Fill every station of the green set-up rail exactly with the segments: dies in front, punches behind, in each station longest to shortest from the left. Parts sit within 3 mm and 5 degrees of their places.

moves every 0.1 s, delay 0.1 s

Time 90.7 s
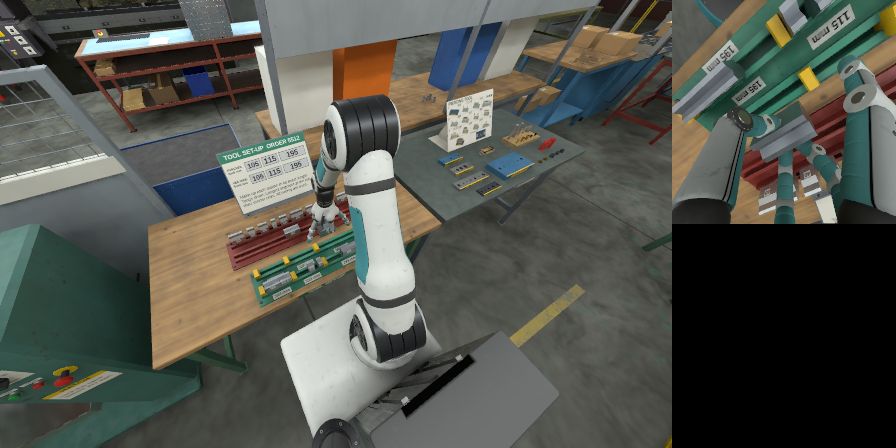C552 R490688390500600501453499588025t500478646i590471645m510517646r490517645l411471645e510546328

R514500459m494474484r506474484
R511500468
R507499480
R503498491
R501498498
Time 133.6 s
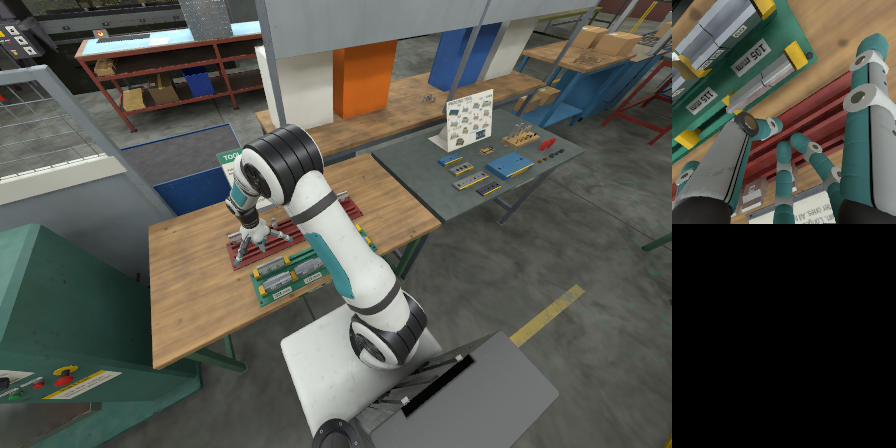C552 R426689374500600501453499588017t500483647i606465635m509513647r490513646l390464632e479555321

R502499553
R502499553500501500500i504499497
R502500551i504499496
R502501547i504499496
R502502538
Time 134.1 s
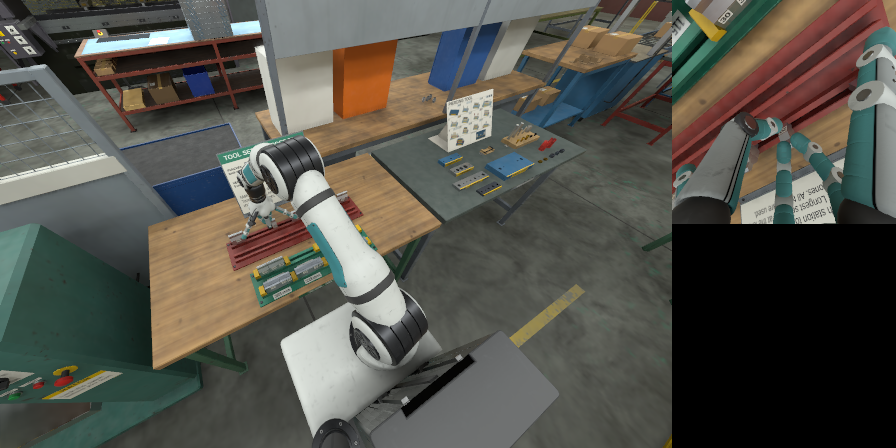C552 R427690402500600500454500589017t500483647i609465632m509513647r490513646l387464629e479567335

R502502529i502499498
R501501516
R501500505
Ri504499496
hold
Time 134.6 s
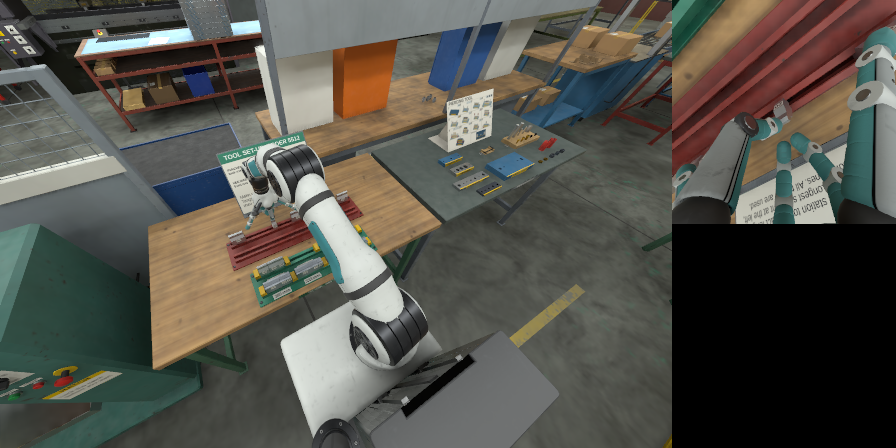C552 R427691413500600500454500589017t500483647i609465633m509513647r490513646l387464629e479576342

hold
R502507500i502499498
R502516500
R501519500
R501516500t500501500i504499496m500499500
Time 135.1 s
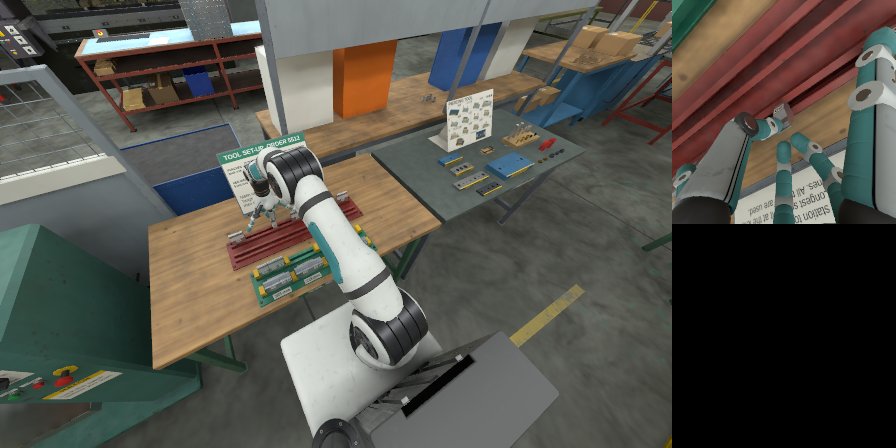C552 R427696413500600500454500589017t500483647i609465633m509513647r490513646l387464629e478578343

R501510499t500505500m498496500r503497500
R502506499t500505500m497496500r503496500
R501503499t500506500i503499497m497496500r503496500
Rt500501500m500500499r503495500
Rt500510494i502499498m495492495r505493495l502500501
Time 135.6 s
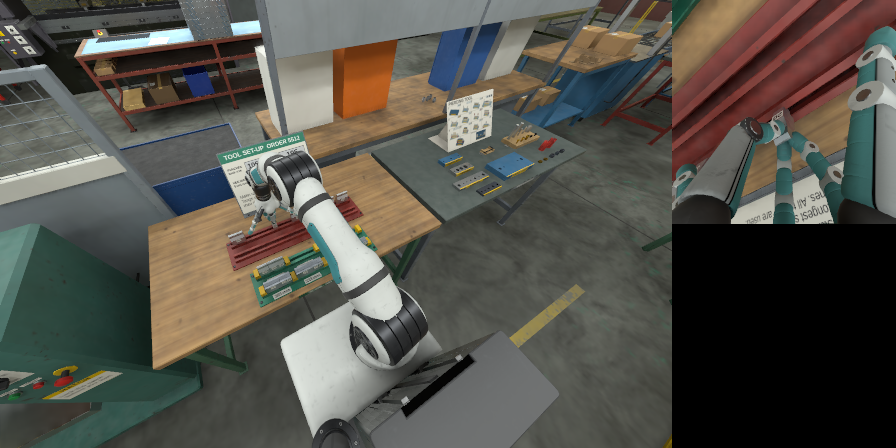C552 R427700413500600500454500589010t500488648i610465632m507511647r492511647l387464629e477581344

R502499500t500522485i499500500m488483487r511484487l505501504
Rt500531475i497501503m483476479r516477478l506502505
Rt500530475i495502504l506502505
Rt500530475i495501504r516477479l506502505
Rt500530476i496501503l506502505
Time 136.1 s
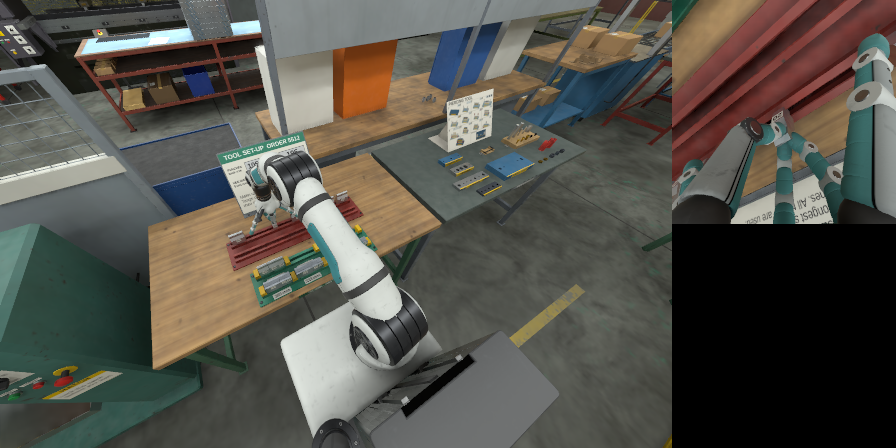C552 R427701413500600501454499589006t500490646i605466636m506509646r494509646l394466635e478581344

Ri495501503m485476480l506502504
R501498499i497501502l506502504
Ri497501502l507502504
Ri496502503l507502504
Rl507502504
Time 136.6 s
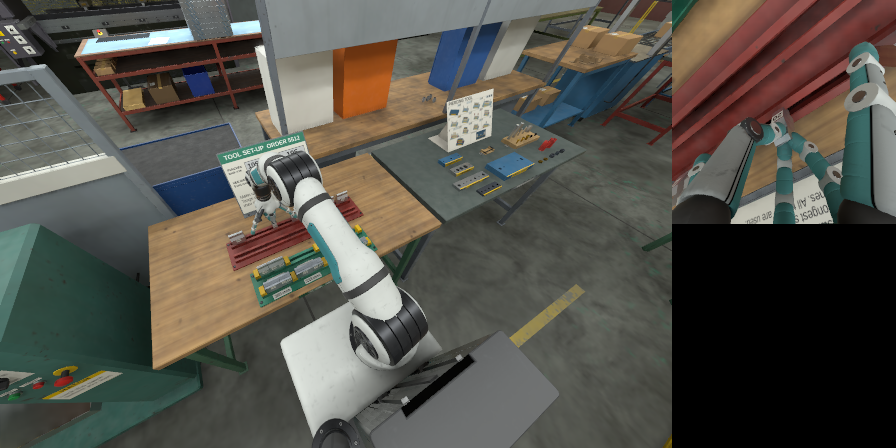C552 R427701413500600501454499589006t500490646i599468640m506509646r494509646l403469641e478581344

R502497499i498501501l506502503
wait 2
Ri498500501
hold
R502496499
R502489499
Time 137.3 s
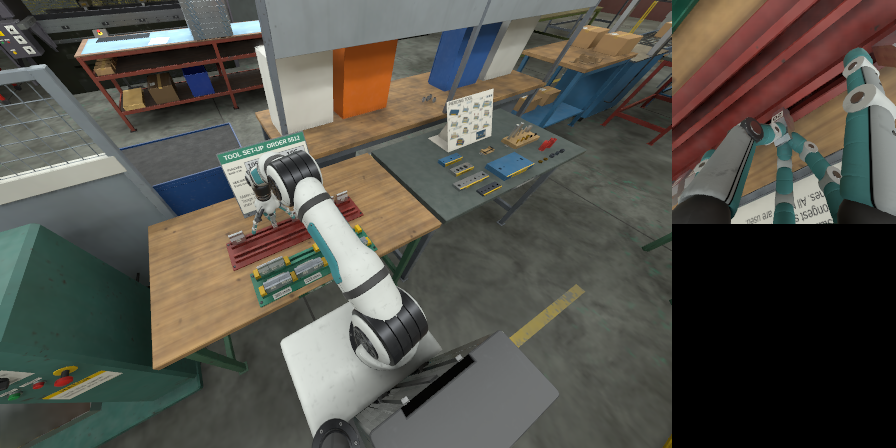C552 R427700413500600501454499589006t500490646i595469643m506509646r494509646l410471645e478581344

R502479499
R502468498
R505460494i499501500r515476478
R512458485
R521464475i498501501
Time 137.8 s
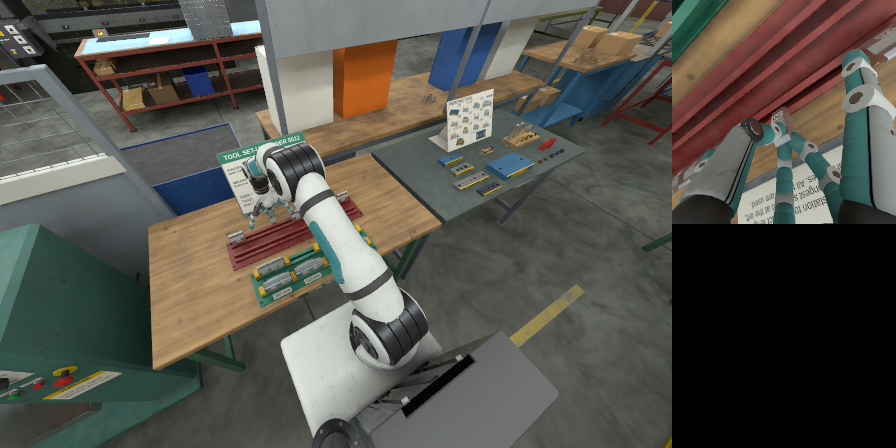C552 R428688412500600501454499589005t500490646i594469643m506509646r494509646l410471645e480573340

R530477469i497501501
R538490466
R543497467
R545499469
R546499471
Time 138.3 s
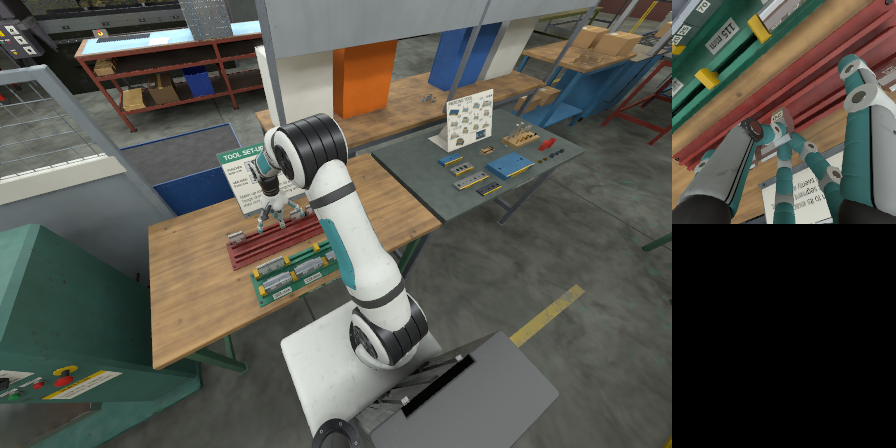C552 R444678396500600501454499589005t500490646i590471645m506509646r494509646l410471645e491553329

R546499473t500529477i499500500m486476480
R544500476
R539501479
R531501484499500499500
R521501489
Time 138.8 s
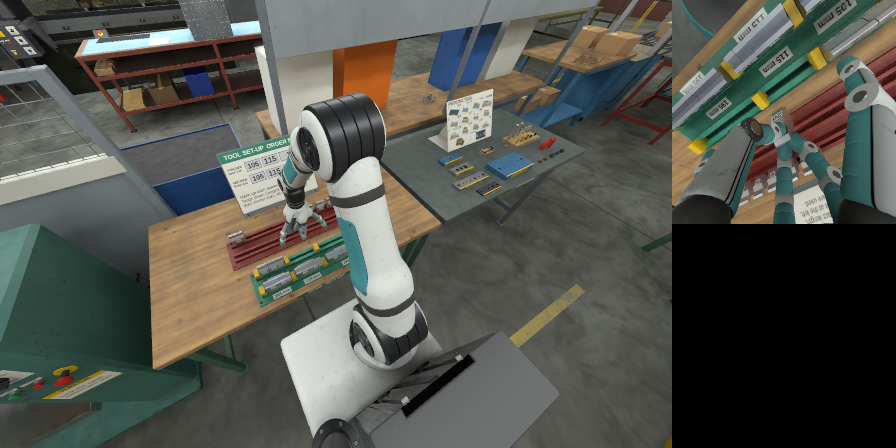C552 R467679382499600501454499589005t500490646i589471645m506509646r494509646l410471645e502542320

R511500495
hold
hold
hold
hold
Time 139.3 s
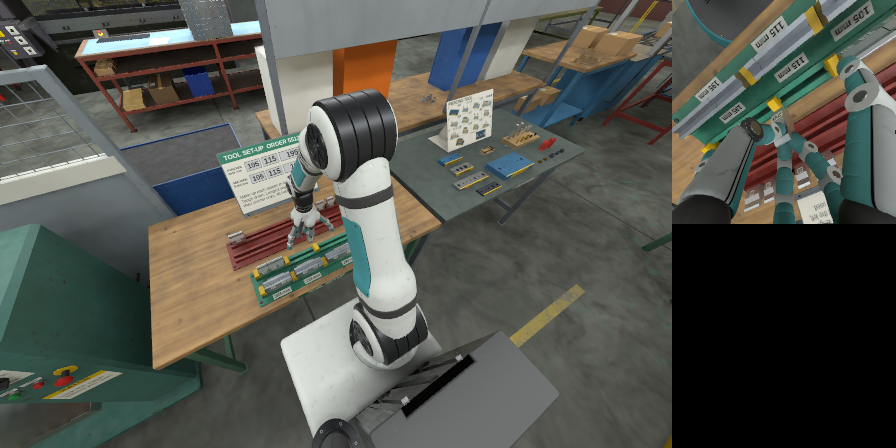C552 R472679379500600500454500589005t500490646i589471645m506509646r494509646l410471645e504541318

hold
R501499500m487475480r515475478
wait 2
R501509499501500501500
R500519499503500502500
R501523500
R501522500
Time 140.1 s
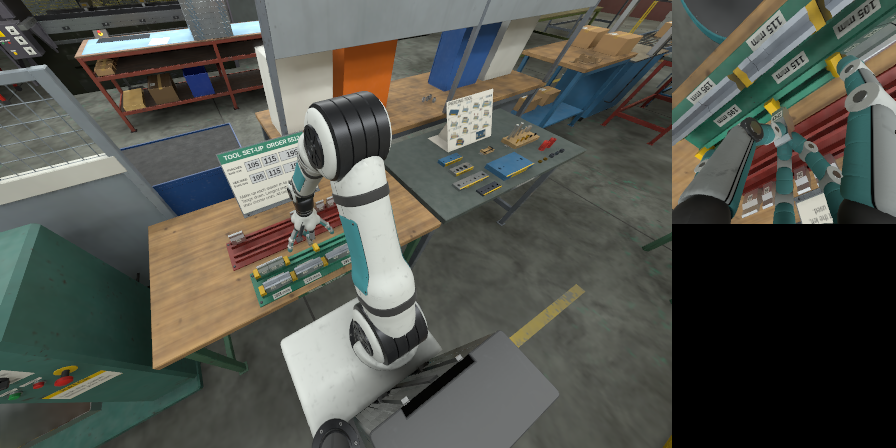C552 R472685379499600502454497589005t500490646i589471645m506509646r494509646l410471645e503543321

R502522500
R502521499
R502518500
R502514500
R503510500
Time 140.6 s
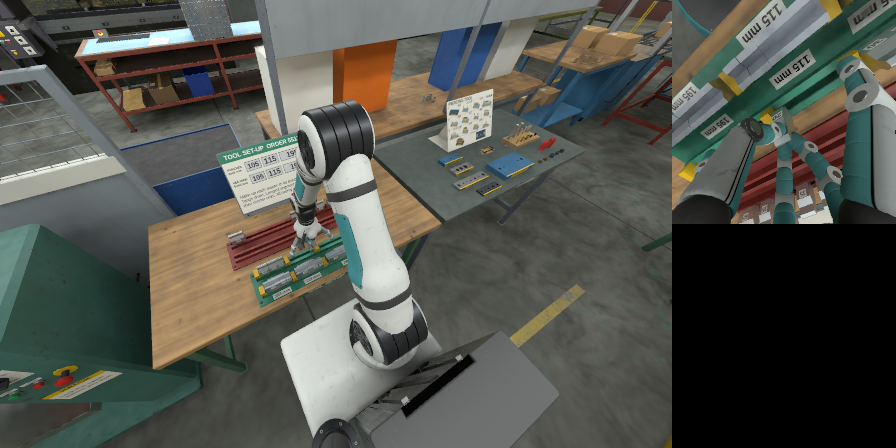C552 R472697380499600502454497589005t500490646i589471645m506509646r494509646l410471645e499548328

R503508500
R502505500
R501503500
hold
R502500499
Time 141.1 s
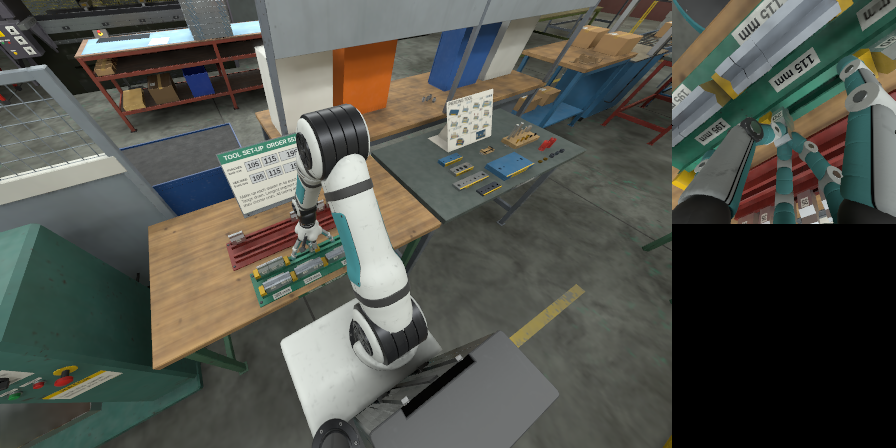C552 R473701380499600503454497589005t500490646i589471645m506509646r494509646l410471645e498551331

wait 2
R501501500t500523484m490481486r511480484
Rt500508495m497493496r504493495
Rt500499500m500501500r500501500
Rm500501500r500501500
Rm500501500r500501500
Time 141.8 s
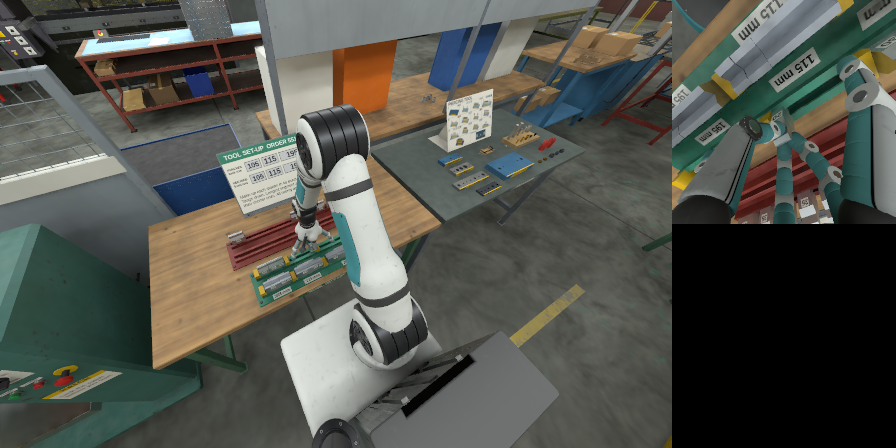C552 R473701380499600503454497589009t500487646i589471645m507510646r493510646l410471645e498551331

Rt500500499m500500499r500500499
Rt500498499i503499499m502502499r498502499l497499499
Rt500497500m502502500
R501491499t500497499
R501481500t500499500i505498497l496499497
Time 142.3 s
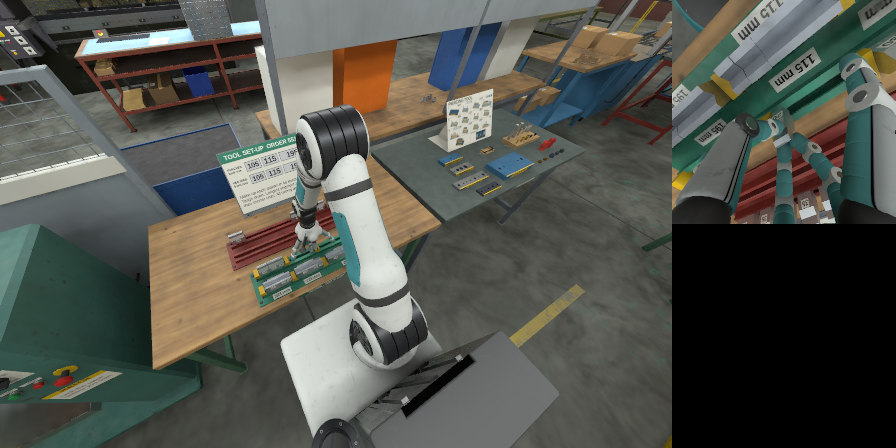C552 R473701380499600503454497589013t500485646i591470644m508512646r492512646l408470644e498551331

R500474510i512496493r499501501l489497493
R499472522499500500500t500500501i516495490m501501500l487496492
R497480536i514496490l486495490
R496491546i509497492l490497492
R495498550499500499500t500499500i506498495l495498496
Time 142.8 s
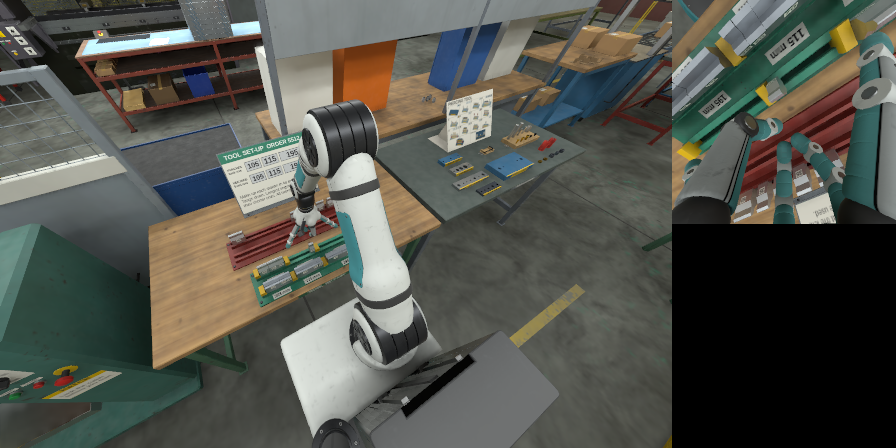C552 R471689392499600502454498589017t500484646i608465634m510513646r491514647l392465634e501549330

R495499550l496499496
R495500550
R496499550
R496500548500500500500
R496502545
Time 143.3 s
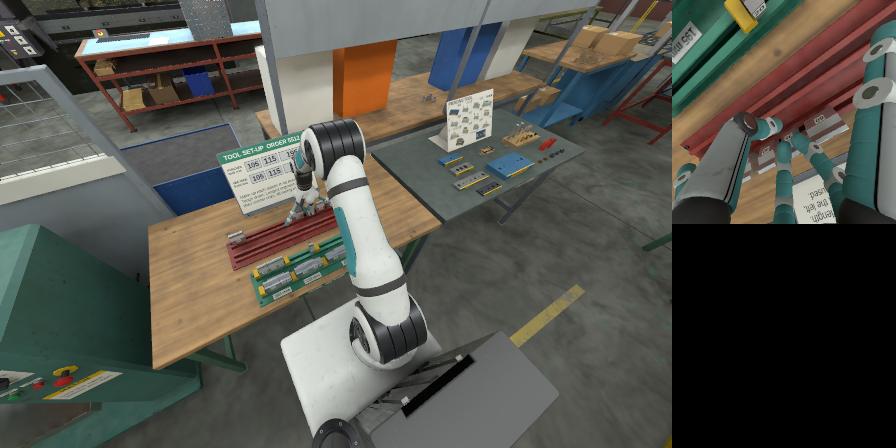C552 R469689417500600500454499589018t500483646i613463629m510514646r490514647l388464630e499562343

R497503536
R498502526
R499501514
R500500505
hold
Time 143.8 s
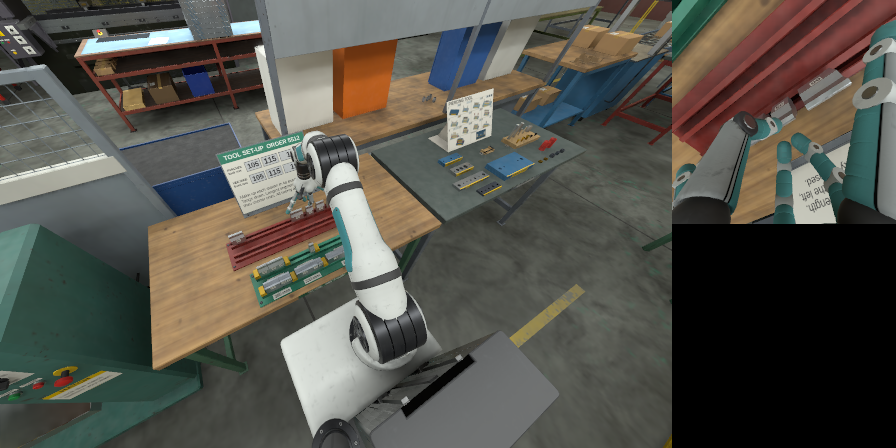C552 R467691434500600500454500589018t500483646i612463630m510514646r490514647l388464629e498576352

hold
R501509499500500500500
R500518500
R500519500
R501515499t500501500m500499500r501499500
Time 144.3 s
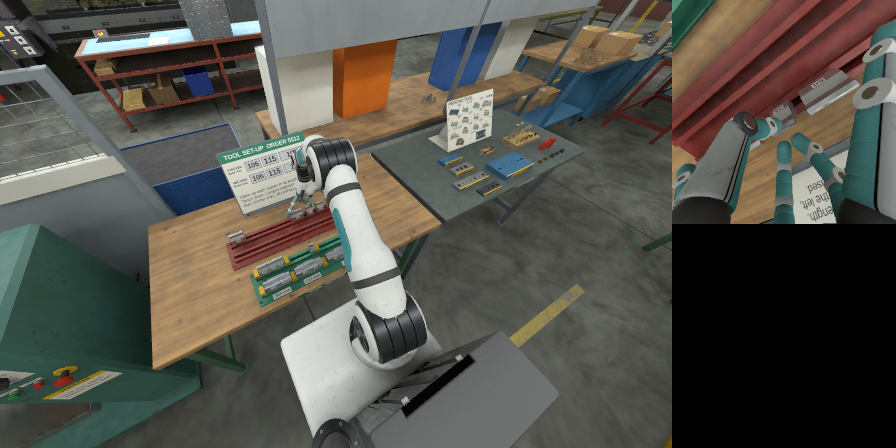C552 R467696434500600500454500589018t500483646i612463630m510514646r490514647l388464629e497578353

R501510499t500505500m498497500r503496500
R501506499
Rt500505500m497497500r503496500
Rm497497500
R501499499t500500499m497496500r500499499
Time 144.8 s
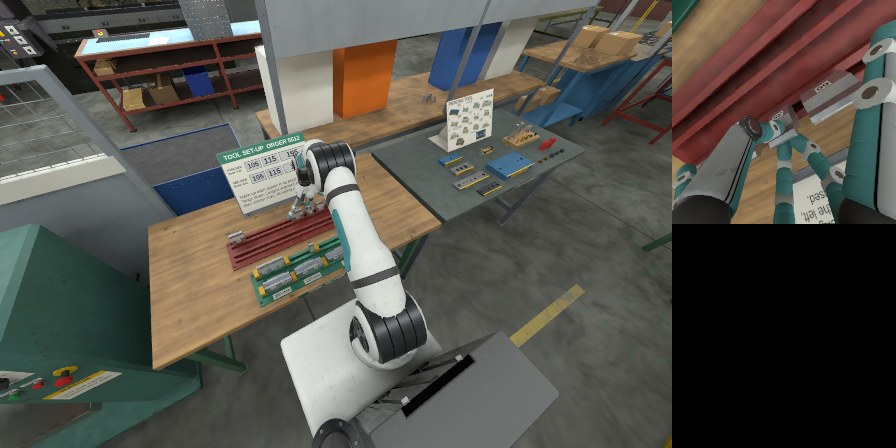C552 R467700434500600500454500589010t500487647i612463630m508511647r493511647l388464629e497581354

Rt500507496m497496497r504494496
Rt500519488i498501502m491487490r511485489l504501504
Rt500529479i495502505m485480481r516477481l506502505
Rt500530476i493502506m484477479r517476478l506502505
Ri493502506l506502505
Ri494502505l506502505
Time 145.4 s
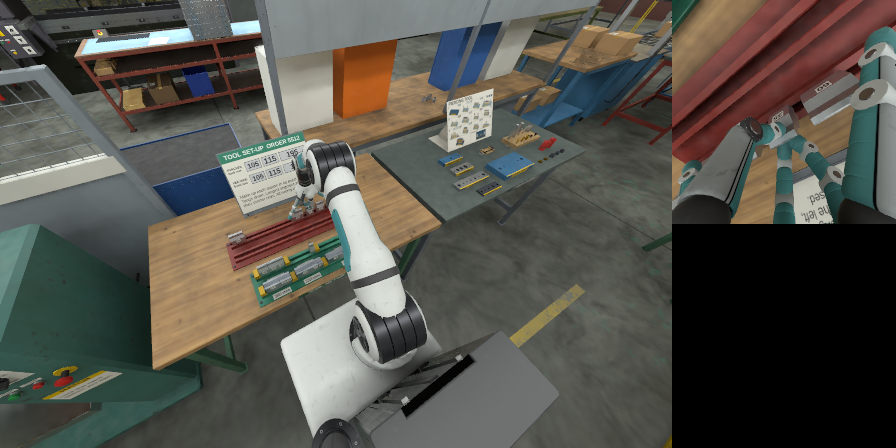C552 R467701434500600500454500589006t500490646i608465634m506509646r494509646l393465634e497581354

Ri494502505l506502504
Rl506502504
Rl507502504
Rr516475478l507502504
R501498499l507502504
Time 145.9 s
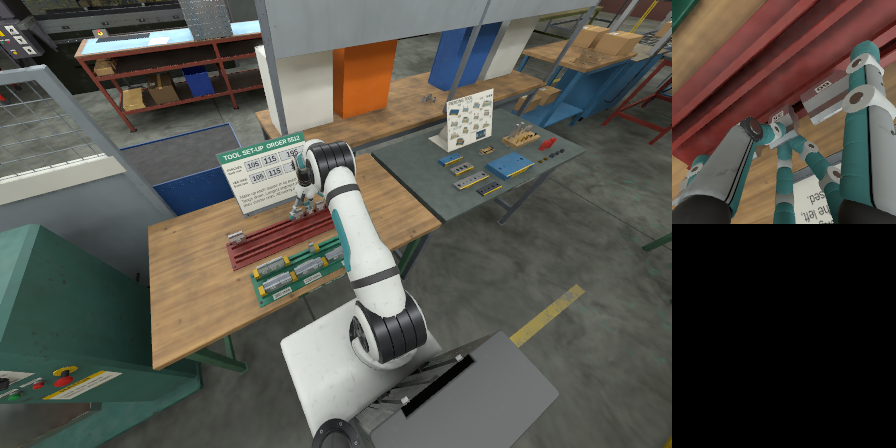C552 R467701434500600500454500589006t500490645i601467640m506509646r494509646l401468640e497581354

Rl506502503
hold
hold
R501490499
R501481499
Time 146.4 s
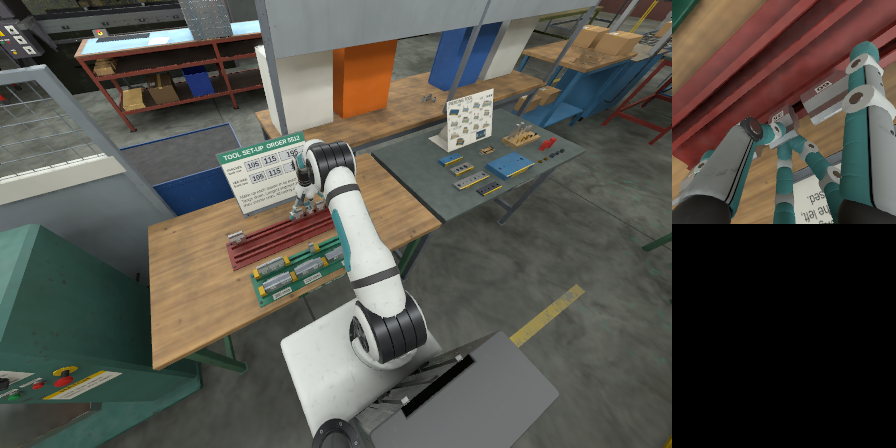C552 R467701434500600500454500589006t500490645i600467640m506509646r494509646l409471644e497581354

R501469498
R503461494
R506457484
R510460472
R510473459
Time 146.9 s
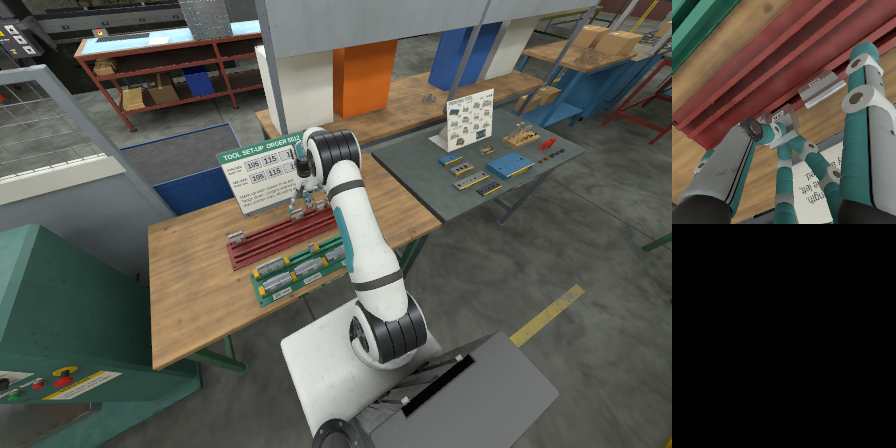C553 R468685431500600500454500589005t500490645i600467640m506509646r494509646l410471644e499569348

R507488450
R503496445
R500498445
R498498445
R496498446
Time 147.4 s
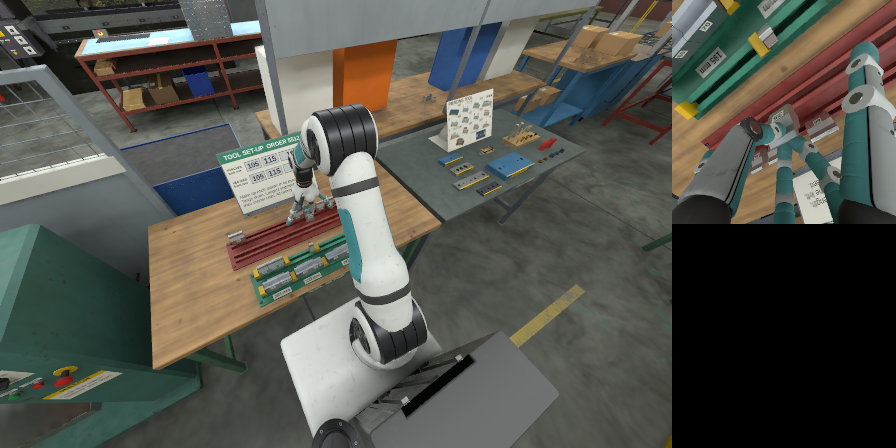C552 R470678405500600501454499589005t500490645i600467640m506509646r494509646l410471644e502551332

R494499449
R494501453
R495501463t500528478m485477479r515475479l501500501
R496501473
R499500486
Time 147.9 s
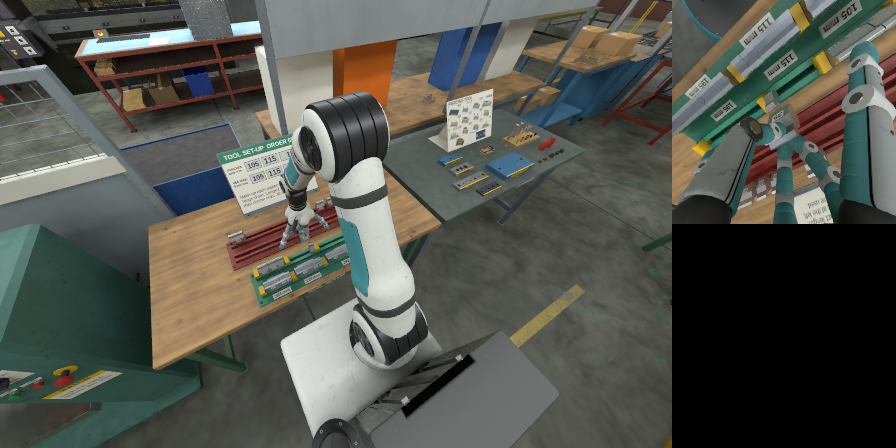C552 R467679380500600501454499589005t500490645i600467640m506509646r494509646l410471645e502542319

R501499496
hold
hold
hold
hold
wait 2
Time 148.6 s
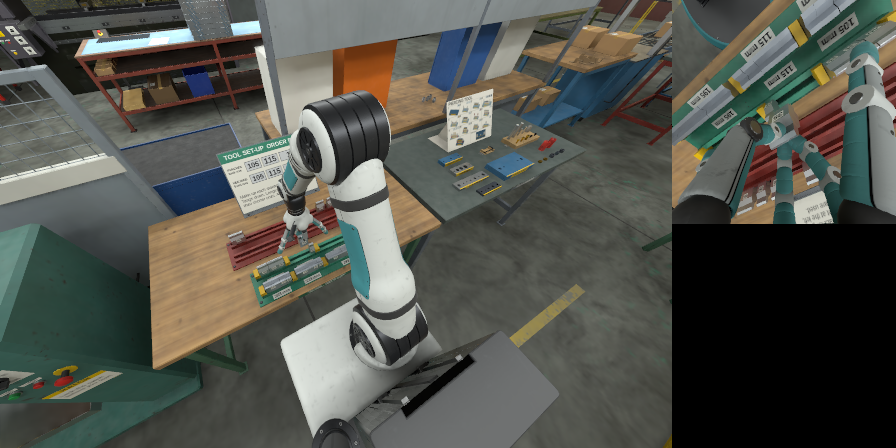C552 R466679376500600500454500589005t500490645i600467640m506509646r494509646l410471645e502541317

R502508500
R502518501501500500500
R502523500
R501522500
R502521500
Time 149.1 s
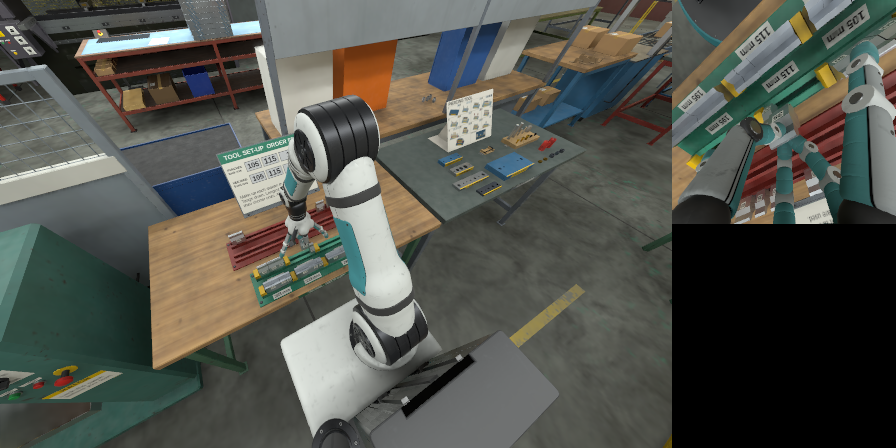C552 R466686376500600501454499589005t500490645i600467640m506509646r494509646l410471645e499544321

R502520500
R502517499m485476478r514474478
R502514500
R503510500
R503507500
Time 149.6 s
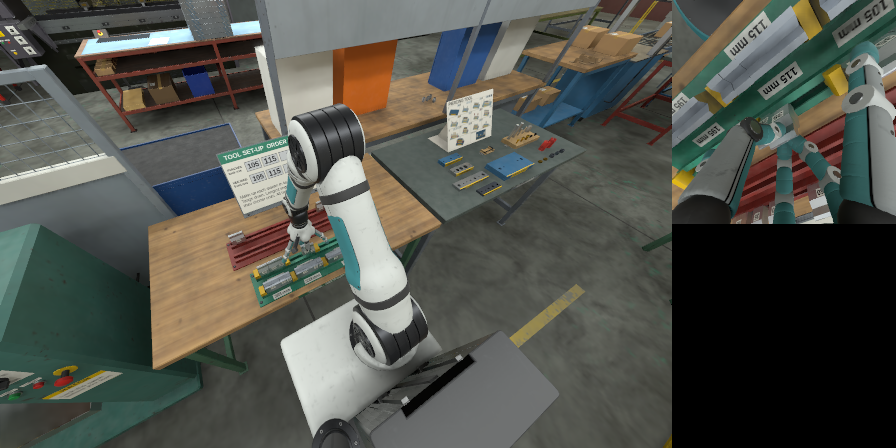C552 R467698376500600501454499589005t500490646i600467640m506509646r494509646l410471645e496550328

R502504500
R502503500
hold
hold
R502501500t500522485m488481485r511480485
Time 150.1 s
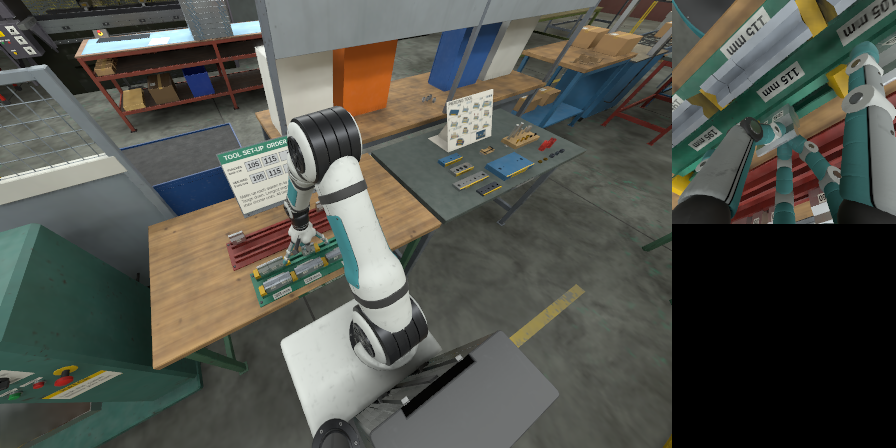C552 R467701377500600501454499589005t500490646i600467640m506509646r494509646l410471645e495551330

Rt500508496m496493496r504493496
R502501500t500499500m500501500r500501500
hold
Rt500500499m500501499r499501499
Rt500500499
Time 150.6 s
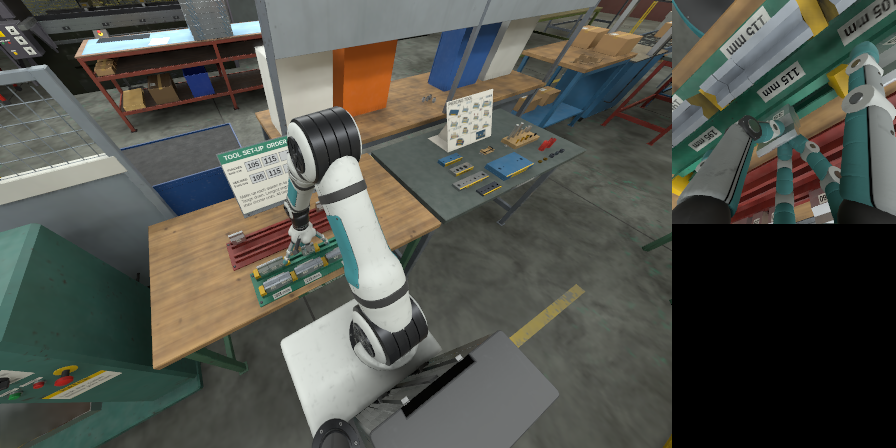C552 R467701377500600501454499589010t500487646i600467640m508511646r494511647l410471645e495552330

Rt500498499m501502499r498502499
R501498499r499502500
R501489499m501501500
R499479500i504499497m501501501r499502501l492498496
R488473502t500499501i507498495m501501501r498501501l487496492
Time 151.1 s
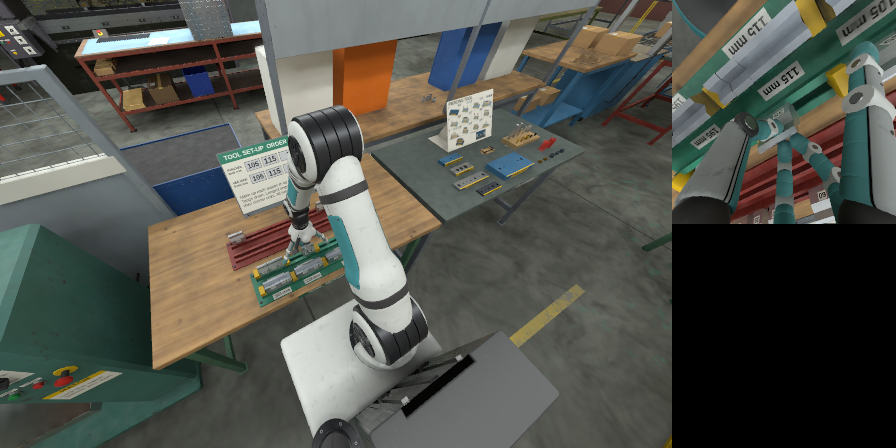C552 R467698377500600501454499589014t500485645i600467640m509512645r492512646l410471645e495551329

R475473505i510497492l484495489
R462483508t500499501i508497493l485495489
R453494509i504499496l489496492
R449499510t500499500i504499496l494498495
R449499510l498499498
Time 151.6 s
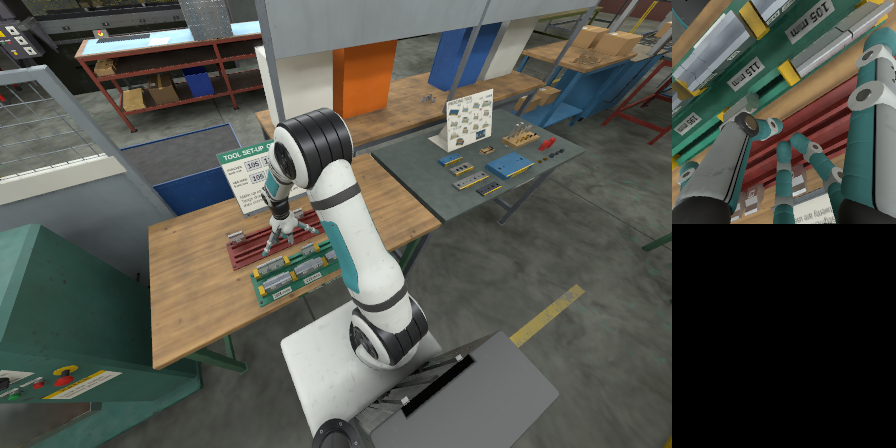C552 R448690381501600501454499589016t500484647i609465633m509513646r490513647l389464631e491550325

R450499510i504498496l498499498
R450499510
R450499510l498500498
R450499510i504499496
R450499510
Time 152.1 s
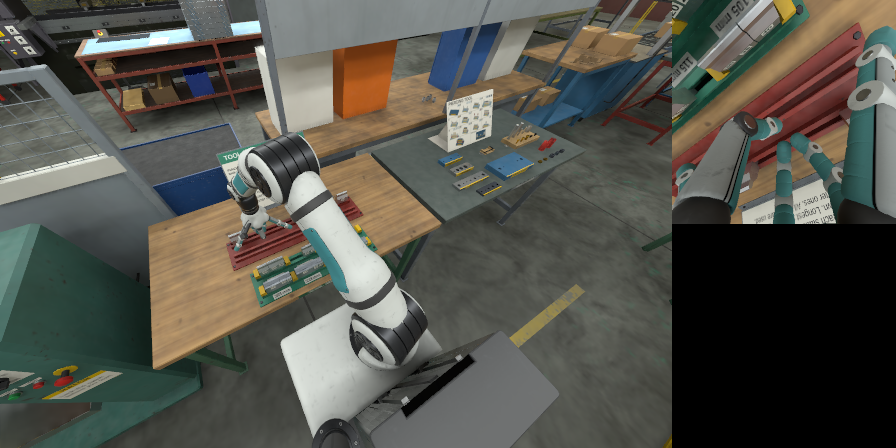C552 R423690386501600501454500589017t500483646i609464632m509513646r490513647l388463630e477562329

R451499509500500501500l498499498
R454500509l497499497
R458502509
R466503507l499499498
R476502504500500501500l498499498
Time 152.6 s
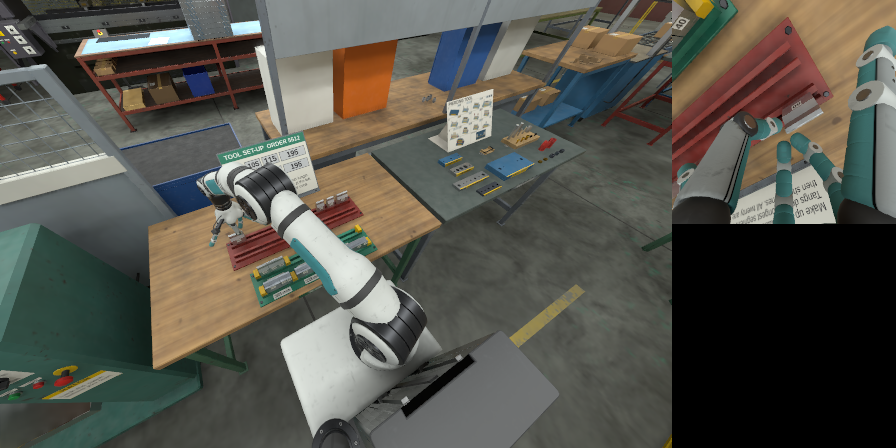C552 R395690392501600500454500589017t500483646i610464632m509513646r490513647l388464630e465580332

R488500502
hold
Rl499500499
hold
R501501499
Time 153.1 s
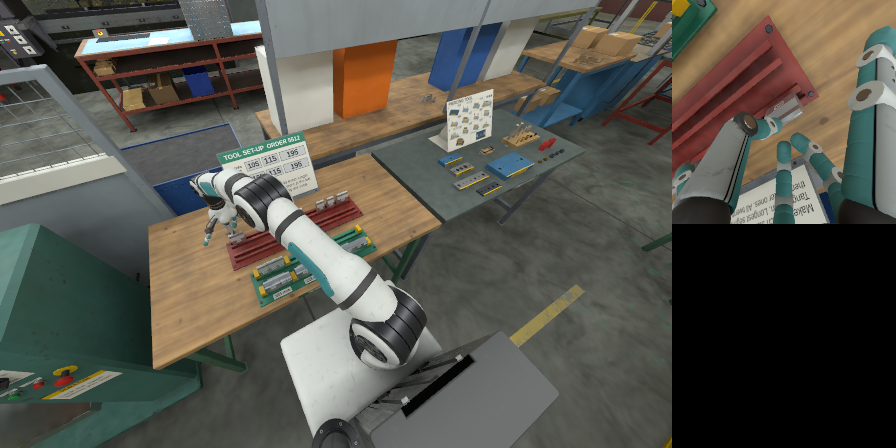C552 R390691393500600500454500589017t500483646i610464632m509513646r490513647l387463629e462588333

R501509499
R501517499
R502518500
R502514500t500501500i503499497m500499500r501499500
R502509500t500505500m498497500r503496500
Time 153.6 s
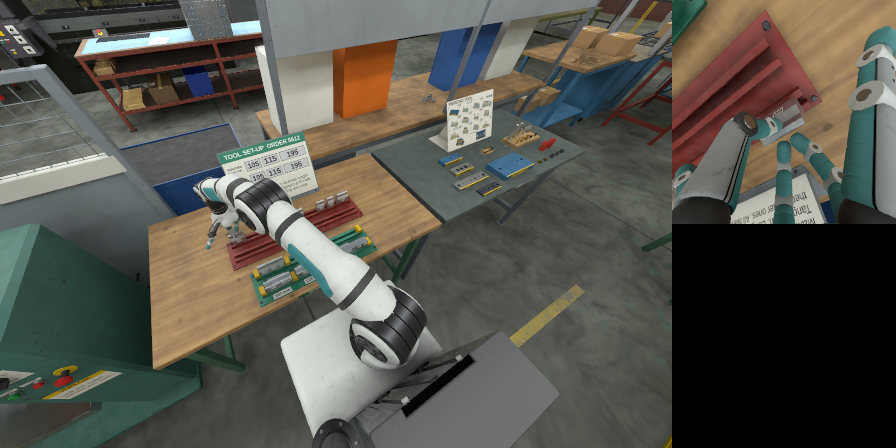C552 R390697393500600500454500589017t500483646i610464632m509513646r490513647l387463629e461591333

R501505499
R501502499t500505500m497497500r503495500
Rt500501500m499498500r500499499
Rt500511493i501499499m494492494r507490493l503501502
Rt500523483i499500501m488483486r513482484l505502505
Rt500530475i496501504m484477479r517476478l506502505
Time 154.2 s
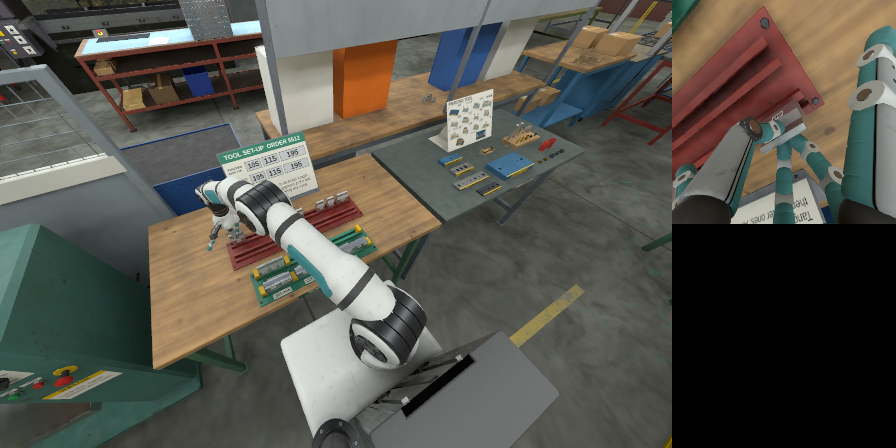C552 R389700393500600500454500589009t500488646i610464632m507510646r493510647l388464630e460593334

Rt500528477i493502505l506502505
Ri493502505l506502505
Ri494502505m485478481l506502505
Ri494502504l506502504
Ri494502504l506502504
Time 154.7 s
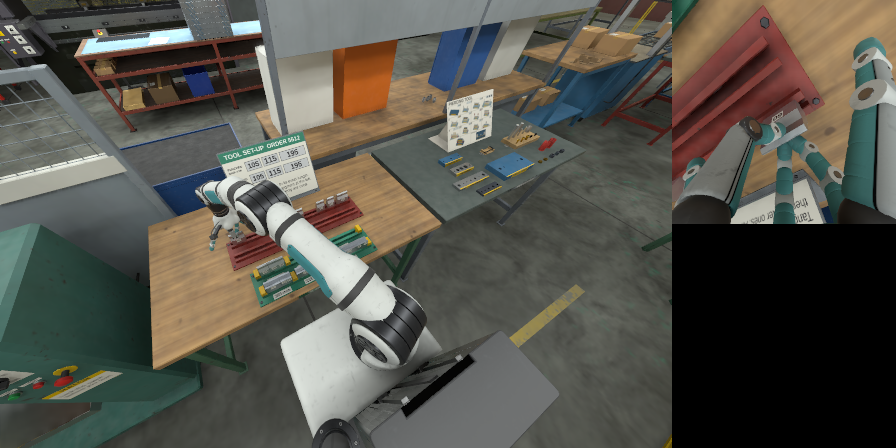C552 R390701393500600500454500589006t500490645i603466637m506509645r494509646l395466636e460593334

hold
Ri496502502l505502503
hold
R502497499i496501502r515476479l504501502
Ri496501502l504501502
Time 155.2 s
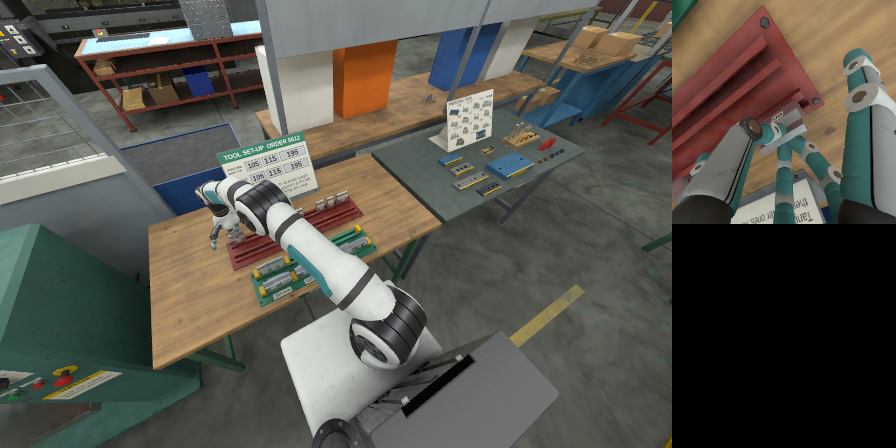C552 R390701393500600501454499589006t500490645i594469643m506509645r494509646l404469642e460593334

hold
Ri497501501l503501501
hold
R502493500m486478480l503501501
R502485500
R502474499
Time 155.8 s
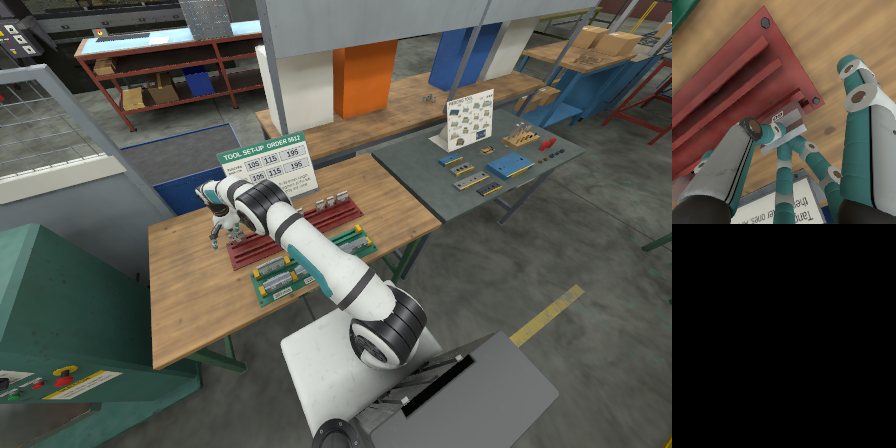C552 R390700393500600500454500589006t500490645i589471645m506509645r494509646l410471645e461592333

R503461497
R508455491
R516455483
R529465477
R541480475
